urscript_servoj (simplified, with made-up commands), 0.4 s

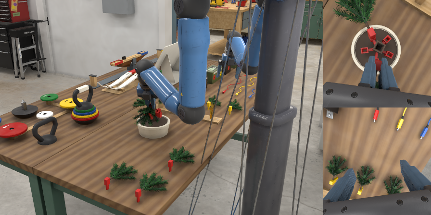R joints 36 21 87 5 -102 -172, 495 -496 160, 13 0 -99, -67 -74 -9, 94. L joints -5 -7 120 17 -95 137, 432 117 160, 25 -32 -91, -79 -61 0, 13. Torso joints 778. Base. Camera -724 1010 763, 71 -59 -39, -64 -77 -1
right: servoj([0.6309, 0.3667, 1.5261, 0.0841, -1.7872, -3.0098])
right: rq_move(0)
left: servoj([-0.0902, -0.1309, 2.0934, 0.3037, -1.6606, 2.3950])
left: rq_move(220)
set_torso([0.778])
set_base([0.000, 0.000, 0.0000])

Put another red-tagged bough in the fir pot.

left: servoj([-0.0881, -0.1384, 2.0675, 0.3029, -1.6294, 2.3829])
left: rq_move(255)
set_base([0.000, 0.000, 0.0002])
